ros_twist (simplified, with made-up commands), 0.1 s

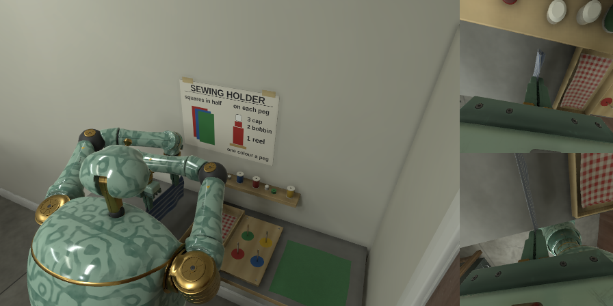R 372 152 962, 0 -1 -100, -3 -100 1, 2. L 542 145 961, -1 0 -100, -2 -100 0, 2. Base. Camera -267 -500 1749, 76 36 -53, 43 -90 1

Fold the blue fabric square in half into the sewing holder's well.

right_twist: {linear: {x: 0.016, y: -0.114, z: 0.021}, angular: {x: 0.00, y: 0.00, z: 0.00}}
right_gripper: {position: 0.000}
left_twist: {linear: {x: 0.023, y: -0.103, z: 0.023}, angular: {x: 0.00, y: 0.00, z: 0.00}}
left_gripper: {position: 0.001}
cmd_vel: {linear: {x: 0.000, y: 0.000}, angular: {z: 0.00}}
